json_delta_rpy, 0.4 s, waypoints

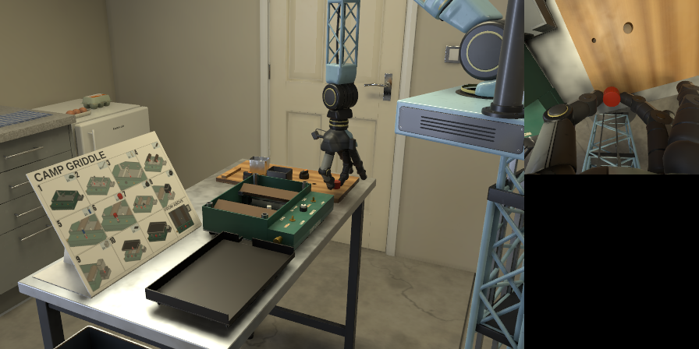R 500 29 61, 0 0 -100, 0 -100 0, 24, tips 0 -25 175, 30 112 167, 0 23 178, -30 107 171. Base. Camera -452 1228 611, 70 -64 -33, -68 -74 -1

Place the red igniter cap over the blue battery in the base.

{"arm": {"position": {"x": -27.2, "y": 73.5, "z": 46.2}, "rotation": {"roll": -0.5, "pitch": 0.0, "yaw": 4.2}, "grip": 0.06, "thumb": {"thumb_x": 0.0, "thumb_y": 7.0, "thumb_z": -1.9}, "index": {"index_x": 0.0, "index_y": -13.0, "index_z": 7.9}, "middle": {"middle_x": 0.0, "middle_y": -11.1, "middle_z": -4.1}, "ring": {"ring_x": 0.0, "ring_y": -1.6, "ring_z": 0.4}}}
